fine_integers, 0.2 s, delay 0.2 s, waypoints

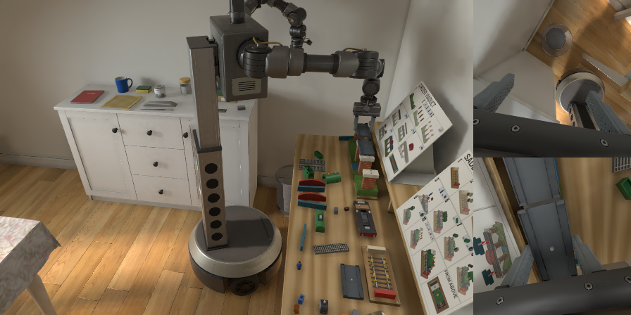R 597 -174 951, 0 0 -100, -93 37 0, 58. L 482 440 1059, 0 0 -100, 0 -100 0, 110. Base. Camera -239 -1440 1716, 15 83 -54, 98 -20 -3
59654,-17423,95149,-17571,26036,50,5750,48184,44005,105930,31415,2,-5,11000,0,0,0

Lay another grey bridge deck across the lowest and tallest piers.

59722,-17620,93782,-17604,26018,62,4757,48169,44039,105918,31414,11,2,11000,-4,0,12
